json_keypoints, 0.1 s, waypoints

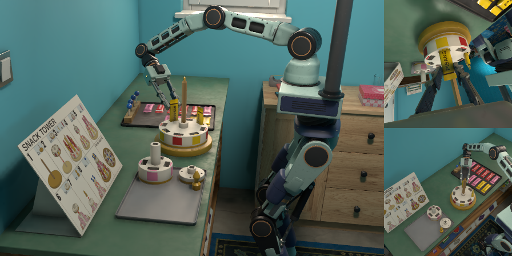R 522 75 908, -60 57 -57, -69 -72 0, 35. Base. Camera 26 1716 1518, 22 -90 -39, -97 -25 2
{"arm": {"points": [593.5, 6.8, 976.0, 540.9, 94.8, 907.8, 502.9, 54.9, 907.9]}, "base": [0.0, 0.0, 0.000]}

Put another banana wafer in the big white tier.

{"arm": {"points": [592.3, 6.9, 955.3, 539.7, 93.3, 885.9, 504.1, 56.3, 885.8]}, "base": [-0.1, 0.5, -0.001]}
